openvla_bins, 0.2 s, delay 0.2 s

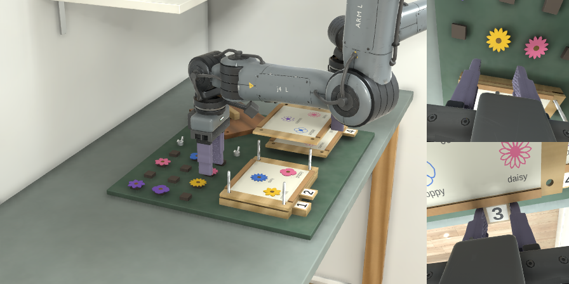R 291 -46 1631, 0 91 42, 42 -38 82, 33. L -5 46 1516, 1 91 41, 40 -38 83, 47. Base. Camera 737, -1 -91 -41

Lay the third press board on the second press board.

114 141 98 128 128 128 66 91 128 129 128 137 131 127 128 128 128
